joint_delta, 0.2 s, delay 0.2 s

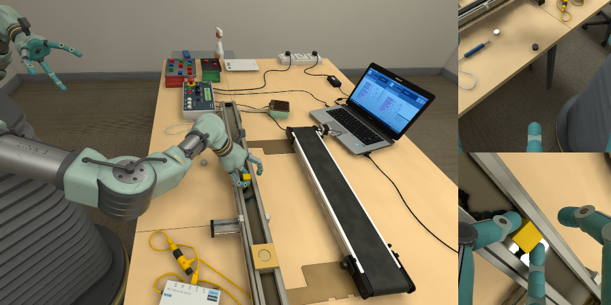R joints 54 60 -64 78 -160 79 -66, 582 -566 843, 39 -39 -83, -41 -88 23, 38, tips 0 -24 147, 30 17 147, -19 14 147. L joints 41 40 -24 137 -114 87 -99, 367 49 1081, 9 -87 -48, -87 -30 38, 142, tips 0 82 147, 71 -41 147, -71 -41 147. Torso joints 383. Camera 105 -823 1448, 59 42 -69, 61 -79 4

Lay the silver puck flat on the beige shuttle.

R532516494539504545479512t500491499i500500500m491502499
